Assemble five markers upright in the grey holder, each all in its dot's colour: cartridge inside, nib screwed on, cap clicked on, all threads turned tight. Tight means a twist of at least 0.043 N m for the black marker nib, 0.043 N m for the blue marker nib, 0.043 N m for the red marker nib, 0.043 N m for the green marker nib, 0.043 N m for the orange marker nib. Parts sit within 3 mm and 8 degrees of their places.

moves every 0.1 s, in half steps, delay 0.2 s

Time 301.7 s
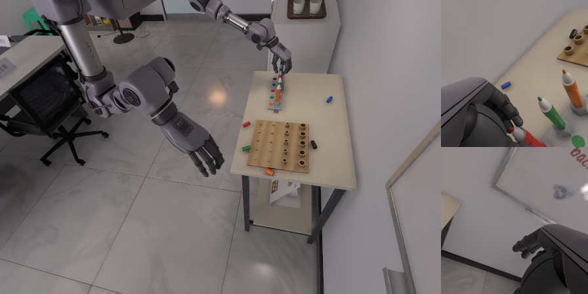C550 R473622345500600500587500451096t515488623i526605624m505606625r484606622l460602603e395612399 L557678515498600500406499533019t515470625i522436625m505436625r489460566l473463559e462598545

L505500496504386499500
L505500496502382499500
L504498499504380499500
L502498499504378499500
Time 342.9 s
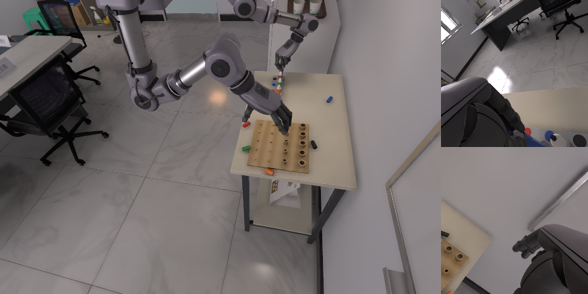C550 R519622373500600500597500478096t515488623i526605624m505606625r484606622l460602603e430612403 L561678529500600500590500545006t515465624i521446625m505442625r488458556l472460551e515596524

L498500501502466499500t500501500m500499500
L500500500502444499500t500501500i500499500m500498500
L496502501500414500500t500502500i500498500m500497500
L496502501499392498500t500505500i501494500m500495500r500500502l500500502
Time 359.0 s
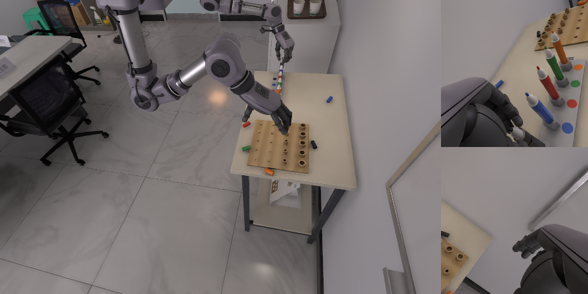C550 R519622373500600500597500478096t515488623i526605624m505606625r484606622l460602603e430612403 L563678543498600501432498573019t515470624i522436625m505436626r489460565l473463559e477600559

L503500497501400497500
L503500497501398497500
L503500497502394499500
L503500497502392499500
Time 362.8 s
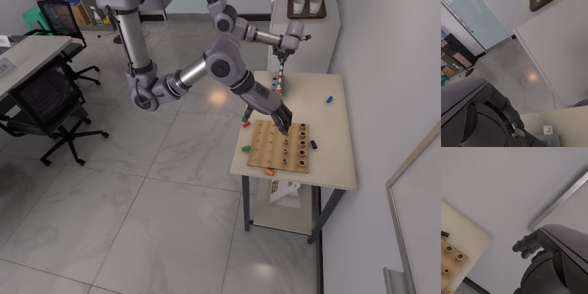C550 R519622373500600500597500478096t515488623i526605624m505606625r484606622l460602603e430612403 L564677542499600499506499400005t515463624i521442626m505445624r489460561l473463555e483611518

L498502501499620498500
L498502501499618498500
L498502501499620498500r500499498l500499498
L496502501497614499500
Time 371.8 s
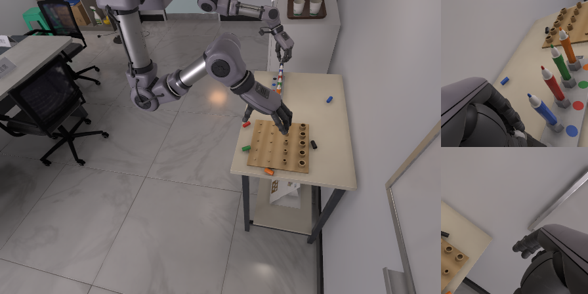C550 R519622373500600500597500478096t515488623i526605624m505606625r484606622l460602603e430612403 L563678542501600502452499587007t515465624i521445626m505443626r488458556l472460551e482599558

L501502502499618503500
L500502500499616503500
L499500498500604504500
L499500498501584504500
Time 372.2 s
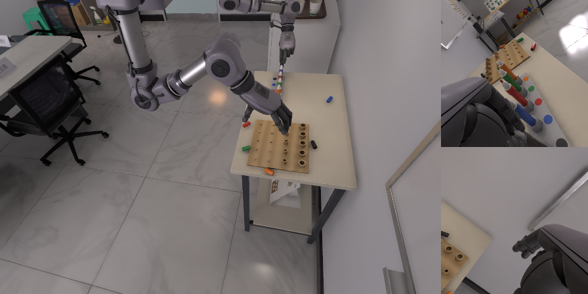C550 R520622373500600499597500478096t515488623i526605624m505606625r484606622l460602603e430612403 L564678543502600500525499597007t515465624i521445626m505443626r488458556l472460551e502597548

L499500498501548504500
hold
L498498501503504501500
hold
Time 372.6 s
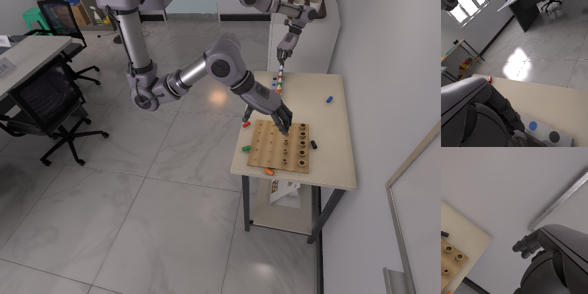C550 R519622373500600500597500478096t515488623i526605624m505606625r484606622l460602603e430612403 L564678543500600499575501566006t515465624i521445626m505443626r488458556l472460551e522588533

hold
hold
L503500501500498500500t501489497i500506498m500507497r500499500
L500502500500494500500t500496499i500502499m500502499r500499500
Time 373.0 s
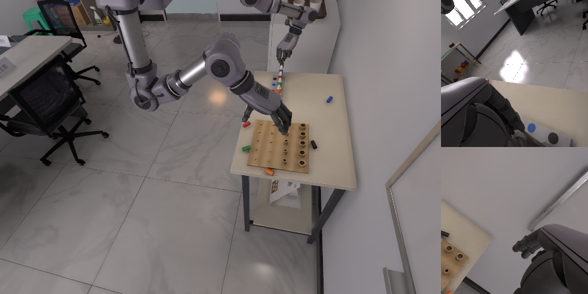C550 R519622373500600500597500478096t515488623i526605624m505606625r484606622l460602603e430612403 L564678543500600500575500566006t515465624i521445626m505443626r488458556l472460551e521589533

L500500500500492500500t500501500i500499500m500499500r500501500
L498500501500486500500r500501500
L498500501500468500500t500501500i500499500m500499500
L498502501500444500500t500501500m500498500
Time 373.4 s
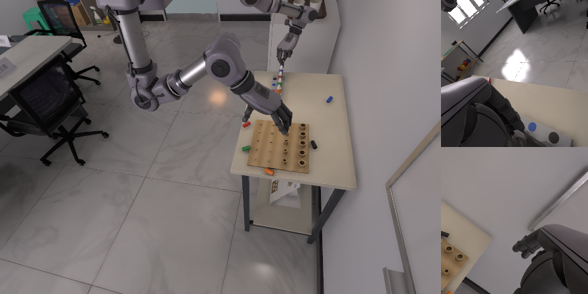C550 R519622373500600500597500478096t515488623i526605624m505606625r484606622l460602603e430612403 L564678543500600500572500569009t514466624i521443626m505442626r488458556l472460551e520590534

L498502501500414500500t501503500i500497500m500497500
L498502501500392500500t501505500i501493500m500494500r500501503l500501502
L496500500499382498500r500501505l501502505
L497500497499378498500t500502500m500497499r500502506l501502506
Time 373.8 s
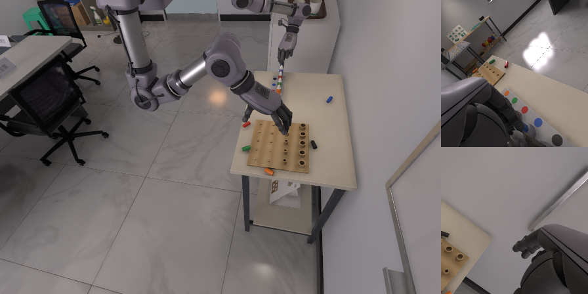C550 R520622373500600500597500478096t515488623i526605624m505606625r484606622l460602603e430612403 L564678543500600501542499591011t515467624i521442626m505440626r488458556l472460551e509595543

L497500497497378499500t500499500r500501506l500502506
L499500496497380497500t500499500r500500505
L499498496499388496500r500500504l500500503
L498498494499396496500
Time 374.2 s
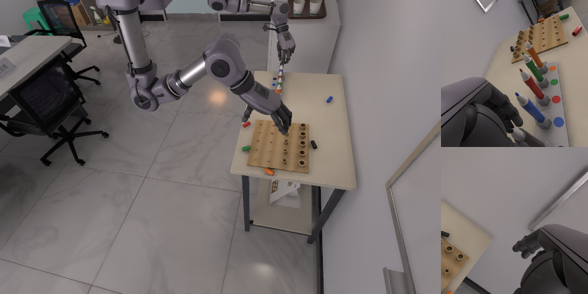C550 R519622373500600500597500478096t515488623i526605624m505606625r484606622l460602603e430612403 L563678543498600501459498591021t515471624i522436626m505436625r489460562l473462557e483599557

L502500495501398497500l500500501
L503500497501400497500
L503500497501400497500
L501500497501398497500
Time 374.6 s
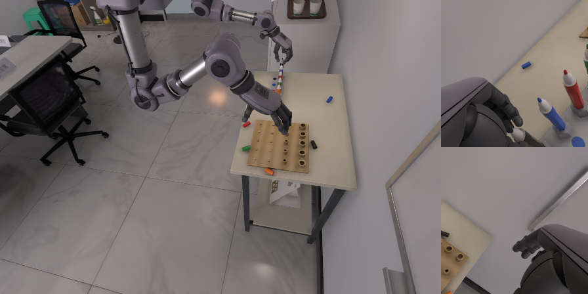C550 R519622373500600500597500478096t515488623i526605624m505606625r484606622l460602603e430612403 L563678542498600500404498527020t515470624i522436626m505436625r489460566l473462560e463606549

L503500497502394499500
L503500497502384499500
L506500498504382499500
L504500499504378500500
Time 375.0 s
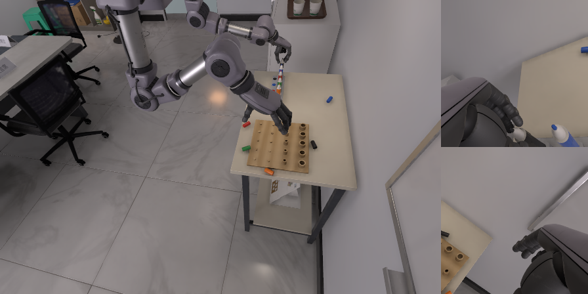C550 R519622373500600500597500478096t515488623i526605624m505606625r484606622l460602603e430612403 L563678542499600498411499455020t515470624i522436626m505436625r489460566l473462560e463611532

L504498499503380501500
L504498499503378501500
L504498500503378501500
L503498501501378502500
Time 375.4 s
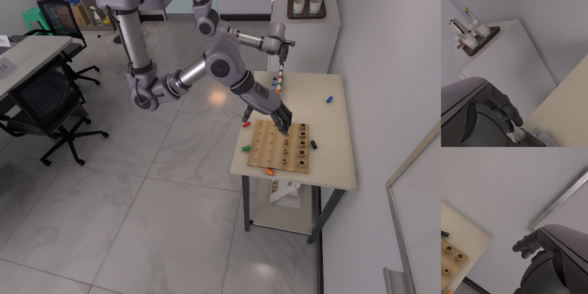C550 R519622373500600500597500478096t515488623i526605624m505606625r484606622l460602603e430612403 L564678542501600499477499403020t515470624i522436626m505436625r489460566l473462560e481611519

L501498502501380504500
L501498504501378504500
L501496502501384502500
L501496502499398503500
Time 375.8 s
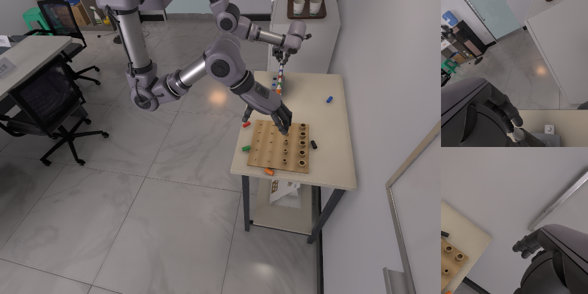C550 R519622373500600500597500478096t515488623i526605624m505606625r484606622l460602603e430612403 L564679542501600500560499420020t515470624i522436626m505436625r489460566l473462560e505603516

L498498501499416503500
L500498500499450503500
L497498499499482503500
hold
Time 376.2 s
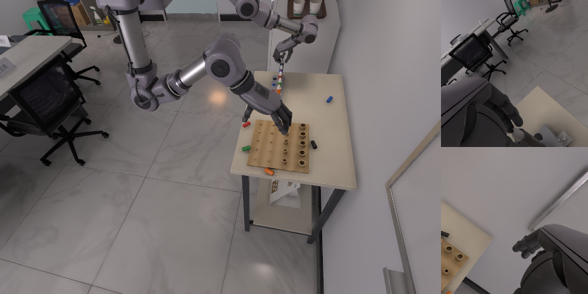C550 R520622373500600500597500478096t515488623i526605624m505606625r484606622l460602603e430612403 L564678543501600500595499470020t515470624i522436626m505436625r489460566l473462560e518594518

hold
hold
hold
L500500500500502500500t500497500i500505499m500503500
L500500500500504500500t500495500i499507499m500504500
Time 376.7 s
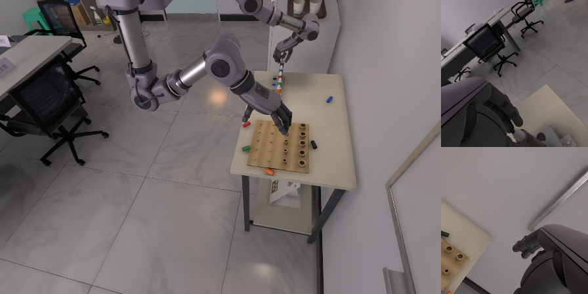C550 R519622373500600500597500478096t515488623i526605624m505606625r484606622l460602603e430612403 L564678542500600500598500478020t515470624i522436626m505436625r489460566l473462560e520592519

L500500500500506500500m500504500
L500500500500506500500t500496500i500505500m500505500
L500500500500506500500t500496500i500504500m500505500
L500500500500512500500t500501500i500499500
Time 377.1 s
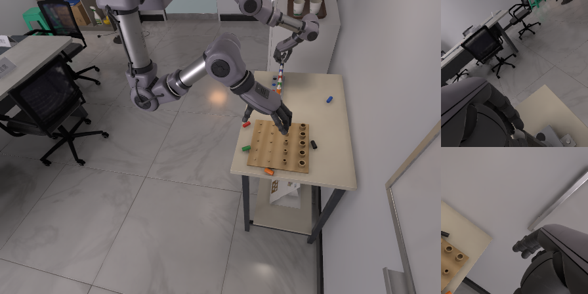C550 R519622373500600500597500478096t515488623i526605624m505606625r484606622l460602603e430612403 L564678542500600500597500475010t515466624i521442625m505440625r489460566l473462560e520593519

L500502500500532500500m500505500
L499502498500556500500m500505500
L499502498500584500500t500498500i500501500m500500499
L499502498499606498500t500490498i500504499m500501499r500500499l500500499
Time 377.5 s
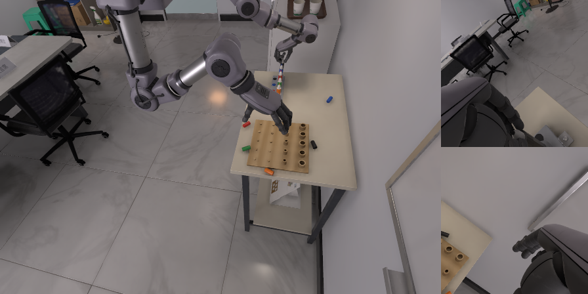C550 R520622373500600500597500478096t515488623i526605624m505606625r484606622l460602603e430612403 L564678542500600500588500453009t515468625i521441625m505446625r489460566l473462560e514597517

L497502497501618497500t501484495i499507498m500503497r500500497l500500497
L497502497502620499500t501482494i499510497m500507497
L499502498502620499500t502484494i499510496m500507496r500500497
L499500498499622498500i499511496m500507497r500500497l500500498
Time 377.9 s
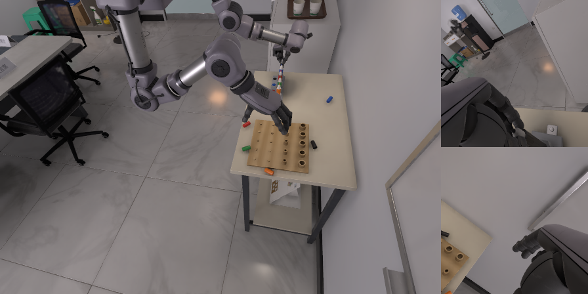C550 R519622373500600500597500478096t515488623i526605624m505606625r484606622l460602603e430612403 L564678542500600499539500408005t515463624i521441625m505446624r489460564l473462558e499606516

L497500499499620498500i499511496l500500498
L498500501499620498500r500500497l500500498
L498500501499620498500r500499497l500500498
L498500501499622498500
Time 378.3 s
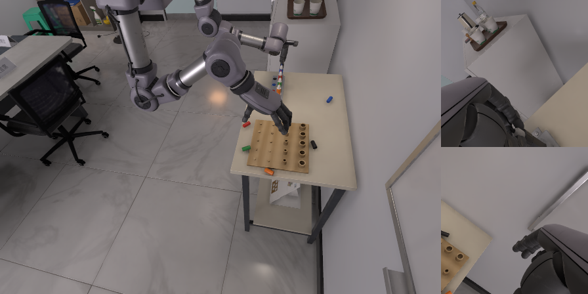C550 R519622373500600500597500478096t515488623i526605624m505606625r484606622l460602603e430612403 L564678542499600500446499416004t515463624i521442625m505447624r489460561l473462555e471612524

L496500501499614498500r500499497l500499498
L498500501497610499500
L499500503497606499500
L499500503497602499500r500499499l500499498
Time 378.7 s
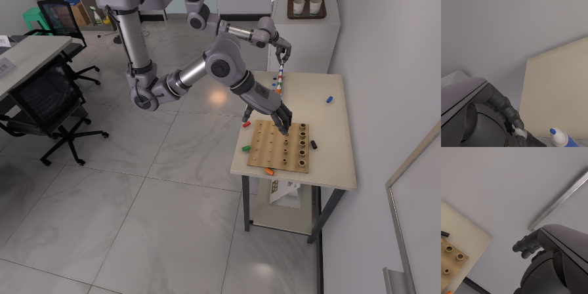C550 R519622373500600500597500478096t515488623i526605624m505606625r484606622l460602603e430612403 L563678542499600501401499485004t515463624i521442625m505447624r488459557l473462553e461609540

L499500503497602499500
L501500502498600501500
L501500502496602501500
L501500502496608501500
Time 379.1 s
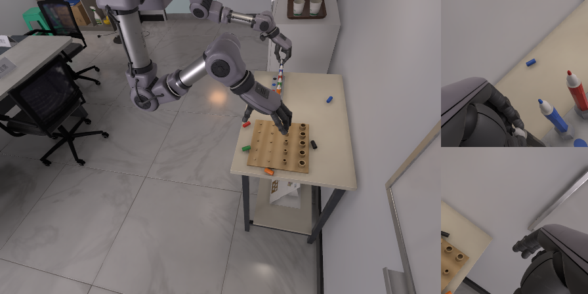C550 R519622373500600500597500478096t515488623i526605624m505606625r484606622l460602603e430612403 L563679542500600501412499547004t515463624i521442625m505447624r488458556l472461551e465604552

L501500502498618501500
L501500502498622501500
L500500500497620503500
L500500500499620503500t499485495i499513495m500502499r500499500l500499500
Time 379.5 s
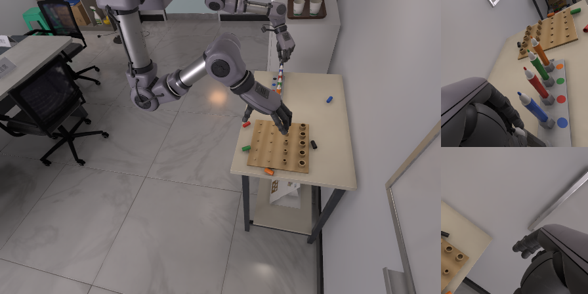C550 R520622373500600500597500478096t515488623i526605624m505606625r484606622l460602603e430612403 L563679543501600502471499596003t517463624i521441626m505449623r488458556l472461551e482599557

L502498499499620503500
L499498498501604504500
L499498498501584504500
L497498499501550502500t495488495i499515494m500499500
